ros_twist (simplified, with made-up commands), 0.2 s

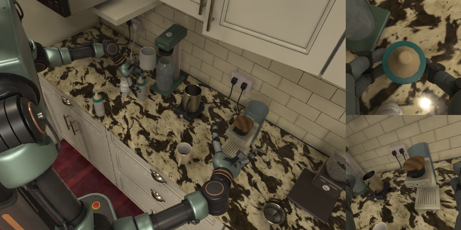R 628 -263 1105, 74 65 -18, 57 -75 -33, 126, tips 0 -75 146, 12 74 147, -12 74 147. L 526 318 894, 46 -38 -81, -64 -77 -1, 43, tips 0 30 146, 12 -29 147, -12 -30 147. Camera 184 -630 1830, 32 57 -75, 90 -44 5

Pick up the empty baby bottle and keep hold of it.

right_twist: {linear: {x: 0.000, y: 0.000, z: 0.000}, angular: {x: 0.00, y: 0.00, z: 0.00}}
right_gripper: {position: 0.126}
right_thumb: {thumb_x: 0.000, thumb_y: 0.000, thumb_z: 0.000}
right_index: {index_x: 0.000, index_y: 0.000, index_z: 0.000}
right_middle: {middle_x: 0.000, middle_y: 0.000, middle_z: 0.000}
left_twist: {linear: {x: 0.000, y: 0.000, z: 0.000}, angular: {x: 0.00, y: 0.00, z: 0.00}}
left_gripper: {position: 0.025}
left_thumb: {thumb_x: 0.000, thumb_y: 0.015, thumb_z: 0.001}
left_index: {index_x: 0.000, index_y: 0.020, index_z: 0.000}
left_middle: {middle_x: 0.000, middle_y: -0.008, middle_z: 0.001}
